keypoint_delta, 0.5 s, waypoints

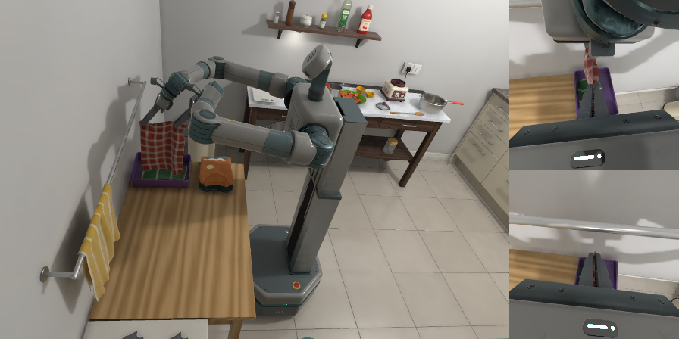R -392 903 1319, -59 79 -14, -8 11 99, 5. L -247 903 1328, -64 77 2, -8 -10 99, 3. Base. Camera 1238, 9 65 76, 99 -13 0

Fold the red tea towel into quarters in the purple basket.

R486508570499498496498499505 L488507570496498505497499496 B500500500
